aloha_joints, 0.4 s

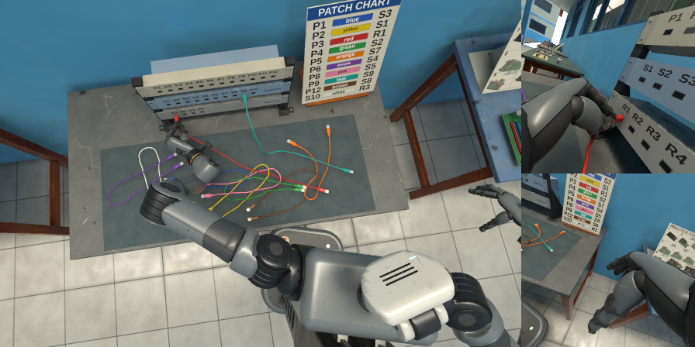R joints -52 50 53 138 97 -70 -4, 307 -421 224, -7 29 -95, 98 18 -2, 96, tips 17 -13 122, 29 106 123, 6 107 125, -18 107 121. L joints 54 84 -123 91 -15 -76 -133, 508 607 104, 89 27 -36, 18 -95 -27, 0, tips 15 -36 124, 23 -46 123, 6 -48 124, -13 -41 63. Torso joints 678. Base. Camera 126 240 1196, 21 3 -98, 12 -99 0
[0.944, 1.467, -2.141, 1.597, -0.268, -1.327, -2.320, 0.00, 0.015, -0.036, 0.124, 0.023, -0.046, 0.123, 0.006, -0.048, 0.124, -0.013, -0.041, 0.063, -0.916, 0.878, 0.920, 2.411, 1.691, -1.215, -0.063, 1.00, 0.017, -0.013, 0.122, 0.029, 0.106, 0.123, 0.006, 0.107, 0.125, -0.018, 0.107, 0.121, 0.678, 0.000, 0.000, 0.000]

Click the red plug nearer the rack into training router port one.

[0.942, 1.454, -2.138, 1.569, -0.265, -1.310, -2.315, 0.00, 0.017, -0.047, 0.121, 0.023, -0.044, 0.123, 0.006, -0.044, 0.122, -0.013, -0.041, 0.063, -0.911, 0.889, 0.912, 2.410, 1.685, -1.211, -0.052, 1.00, 0.017, -0.013, 0.122, 0.029, 0.106, 0.124, 0.006, 0.107, 0.125, -0.018, 0.107, 0.121, 0.678, 0.000, 0.000, 0.000]
